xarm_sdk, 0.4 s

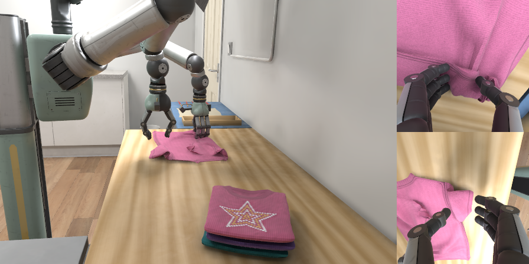R 347 -133 94, -1 0 -100, -98 19 1, 46, tips 0 -33 145, 23 31 147, 0 31 147, -23 31 147. L 584 72 20, 1 0 -100, 0 100 0, 49, tips 0 34 145, 23 -34 146, 0 -33 146, -23 -33 146. Base. Camera 103 -1183 398, 34 90 -27, 94 -35 3
right.set_servo_cartesian([347.5, -132.8, 93.8, 179.7, 0.2, -100.7])
right.set_gripper_position(313)
right.move_thumb(0.0, -33.0, 145.2)
right.move_index(23.0, 31.4, 146.6)
right.move_middle(0.0, 31.1, 146.6)
right.move_ring(-23.0, 30.9, 146.7)
left.set_servo_cartesian([584.2, 72.1, 20.4, -179.9, 0.3, 179.9])
left.set_gripper_position(332)
left.move_thumb(0.0, 34.0, 144.7)
left.move_index(23.0, -33.6, 146.1)
left.move_middle(0.0, -33.0, 146.1)
left.move_ring(-23.0, -33.0, 146.5)
base.move(0.0, 0.0, 0.0)

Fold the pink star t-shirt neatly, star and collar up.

right.set_servo_cartesian([347.9, -133.0, 93.7, 179.7, 0.2, -100.7])
right.set_gripper_position(316)
right.move_thumb(0.0, -32.5, 145.2)
right.move_index(23.0, 30.8, 146.5)
right.move_middle(0.0, 31.2, 146.5)
right.move_ring(-23.0, 31.0, 146.7)
left.set_servo_cartesian([583.3, 77.3, 16.5, -180.4, 0.2, 179.9])
left.set_gripper_position(441)
left.move_thumb(0.0, 43.7, 144.6)
left.move_index(23.0, -41.3, 147.0)
left.move_middle(0.0, -41.7, 147.0)
left.move_ring(-23.0, -42.6, 146.3)
base.move(0.0, 0.1, 0.0)
